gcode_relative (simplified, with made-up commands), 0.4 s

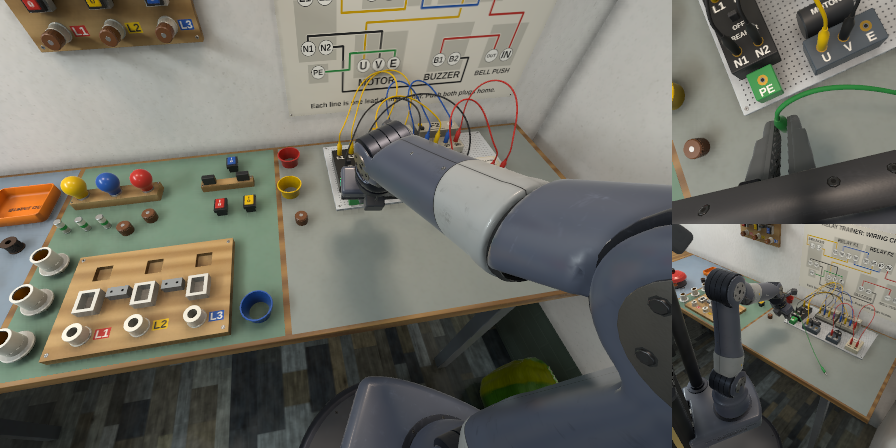R 434 265 87, 44 17 -88, 36 -93 0, 10. Base. Head 20 52. Camera 11 180 545, 58 21 -79, 34 -94 0

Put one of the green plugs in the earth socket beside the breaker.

G91 G1 X28.6 Y22.8 Z-2.1 A3.6 B-9.0 C9.6 S0.0
